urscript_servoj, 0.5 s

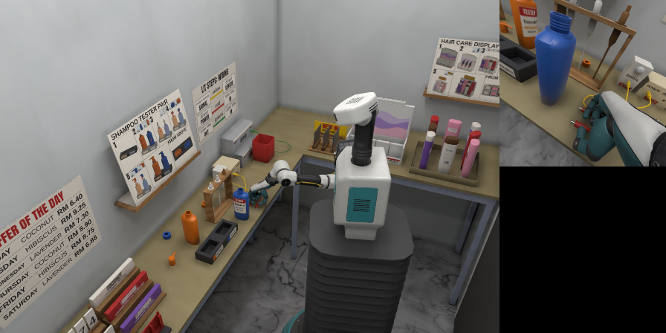R joints -10 33 122 30 -65 33, 415 -292 9, 5 31 -95, 99 -17 0, 7, tips 17 31 105, 18 63 107, 6 43 73, -10 40 65, -21 39 59. Torso joints 366. Base. Camera 175 1184 1264, 15 -81 -57, -99 -15 -4
servoj([-0.1704, 0.5697, 2.1324, 0.5244, -1.1404, 0.5802])
rq_move(235)
set_thumb([0.017, 0.031, 0.105])
set_index([0.018, 0.063, 0.107])
set_middle([0.006, 0.043, 0.073])
set_ring([-0.010, 0.040, 0.065])
set_little([-0.021, 0.039, 0.059])
set_torso([0.366])
set_base([0.000, 0.000, 0.0000])

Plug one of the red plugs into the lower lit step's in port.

servoj([-0.1995, 0.5643, 2.1325, 0.5118, -1.1137, 0.5772])
rq_move(234)
set_thumb([0.018, 0.031, 0.106])
set_index([0.018, 0.064, 0.108])
set_middle([0.006, 0.043, 0.074])
set_ring([-0.010, 0.040, 0.066])
set_little([-0.021, 0.039, 0.060])
set_base([0.000, 0.000, -0.0001])
